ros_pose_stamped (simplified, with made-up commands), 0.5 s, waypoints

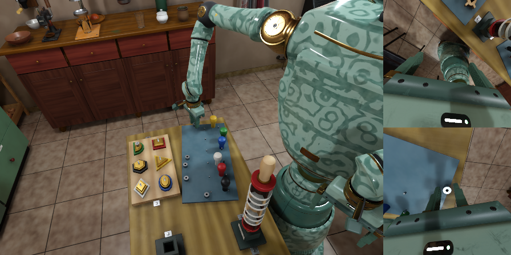R 194 -515 24, 0 0 -100, -12 -99 0, 31. L 282 157 220, 4 0 -100, 0 -100 0, 110. Base. Camera 687 140 810, -42 -58 -70, -78 63 -6
right_pose: {position: {x: 0.1937, y: -0.5147, z: 0.0241}, orientation: {x: 0.998, y: -0.058, z: -0.002, w: 0.001}}
right_gripper: {position: 0.0308}
left_pose: {position: {x: 0.2817, y: 0.1569, z: 0.2200}, orientation: {x: 1.000, y: 0.000, z: 0.018, w: 0.000}}
left_gripper: {position: 0.1100}
base: {forward: 0.0000, left: 0.0000, turn_left: 0.000}

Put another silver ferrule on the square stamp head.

right_pose: {position: {x: 0.1941, y: -0.5150, z: 0.0280}, orientation: {x: 0.999, y: -0.053, z: -0.002, w: 0.001}}
right_gripper: {position: 0.0000}
left_pose: {position: {x: 0.2817, y: 0.1569, z: 0.2200}, orientation: {x: 1.000, y: 0.000, z: 0.021, w: -0.003}}
base: {forward: 0.0003, left: -0.0002, turn_left: 0.001}
